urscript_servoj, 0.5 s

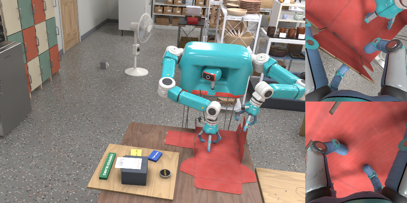R joints 73 17 -77 77 73 -82 -15, 452 -12 3, 0 0 -100, 3 100 0, 41, tips 0 -27 112, 96 0 108, 0 27 111, -92 0 112. L joints 66 52 -54 105 -88 81 -29, 453 145 153, -1 -35 -94, -3 -94 35, 41, tips 0 27 112, 95 0 110, 0 -27 111, -96 0 108. Torso joints 414. Base. Camera 1880 -166 940, -89 -11 -45, -14 99 4
servoj([1.2820, 0.3015, -1.3384, 1.3429, 1.2795, -1.4264, -0.2555]) # right
rq_move(172) # right
set_thumb([0.000, -0.027, 0.112]) # right
set_index([0.096, 0.000, 0.108]) # right
set_middle([0.000, 0.027, 0.111]) # right
set_ring([-0.092, 0.000, 0.112]) # right
servoj([1.1515, 0.9076, -0.9342, 1.8248, -1.5396, 1.4204, -0.5102]) # left
rq_move(171) # left
set_thumb([0.000, 0.027, 0.112]) # left
set_index([0.095, 0.000, 0.110]) # left
set_middle([0.000, -0.027, 0.111]) # left
set_ring([-0.096, 0.000, 0.108]) # left
set_torso([0.414])
set_base([0.000, 0.000, 0.0000])

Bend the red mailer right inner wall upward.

servoj([1.3847, 0.3614, -1.2409, 1.4442, 1.3752, -1.5598, -0.2134]) # right
rq_move(169) # right
set_thumb([0.000, -0.028, 0.111]) # right
set_middle([0.000, 0.029, 0.112]) # right
set_ring([-0.096, 0.000, 0.108]) # right
servoj([1.2886, 0.9378, -0.9616, 1.8204, -1.5171, 1.6044, -0.4688]) # left
rq_move(172) # left
set_thumb([0.000, 0.027, 0.111]) # left
set_index([0.096, 0.000, 0.109]) # left
